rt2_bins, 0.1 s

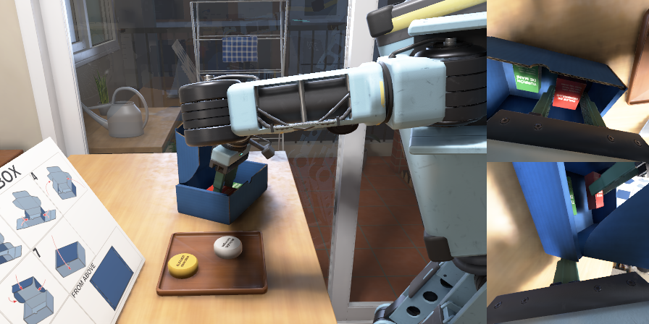R 588 -98 41, 6 76 -64, 5 64 77, 0. L 493 48 58, 26 -1 -97, 8 100 1, 48. Base. Camera 87 892 496, 36 -86 -37, -93 -38 -1

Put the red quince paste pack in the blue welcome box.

0 128 128 128 128 128 128 255 129 128 123 128 128 128 152 128 128 128
